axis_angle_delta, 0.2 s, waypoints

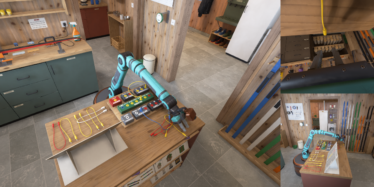R 916 432 89, 60 45 -66, -60 80 0, 32. Base. Camera 1442 -65 979, -71 20 -67, 23 97 4

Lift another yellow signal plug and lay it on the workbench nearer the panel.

position: -0.2 -0.1 -1.2; rotation: -0.14 0.33 -0.93 2.1; gripper: 2.9
base: 0.0 0.0 0.0
